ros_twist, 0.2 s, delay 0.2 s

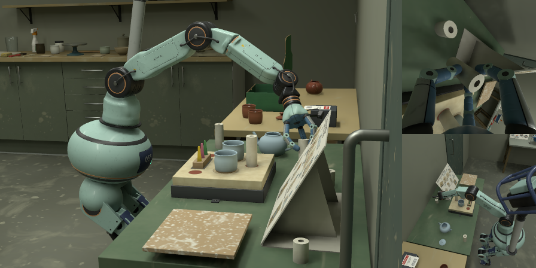R 673 -273 893, 31 -64 -71, -18 -77 61, 32, tips 0 -24 145, 19 10 145, -23 12 146. Base. Camera 769 -2018 1362, -24 94 -24, 97 24 -3

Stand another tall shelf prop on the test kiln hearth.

twist: {linear: {x: -0.053, y: -0.021, z: 0.178}, angular: {x: 0.05, y: 0.04, z: -0.14}}
gripper: {position: 0.017}
thumb: {thumb_x: 0.000, thumb_y: 0.000, thumb_z: 0.000}
index: {index_x: 0.000, index_y: 0.000, index_z: 0.000}
middle: {middle_x: 0.000, middle_y: 0.000, middle_z: 0.000}
cmd_vel: {linear: {x: 0.000, y: 0.000}, angular: {z: 0.00}}
